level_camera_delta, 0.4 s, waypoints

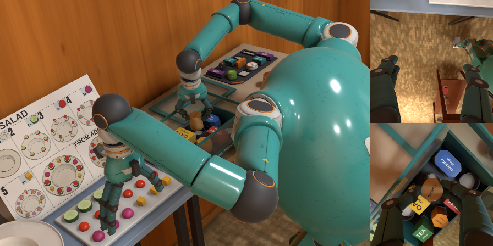R -68 872 1363, -1 97 25, 100 0 3, 34, tips 0 -26 145, 12 25 147, -12 26 147. L -191 706 777, 1 100 0, 67 0 74, 126, tips 0 75 145, 12 -74 147, -12 -74 147. Base. Camera 960, -6 55 83, 99 12 0

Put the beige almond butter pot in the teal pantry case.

R498508502499499500485t500513496i500489497m500490498 L500500500 B500500500
